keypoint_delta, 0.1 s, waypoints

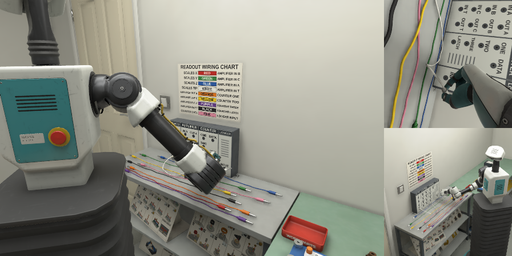R 138 525 1061, 79 60 14, -18 1 98, 1, tips 14 36 124, 17 59 126, 7 45 63, -10 43 56, -22 42 51. Base. Camera 595, -1 28 96, 100 2 0

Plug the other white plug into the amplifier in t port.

R405493546479511550472512538t502518494i502483494m500500500r500500500l500500500 B499500500
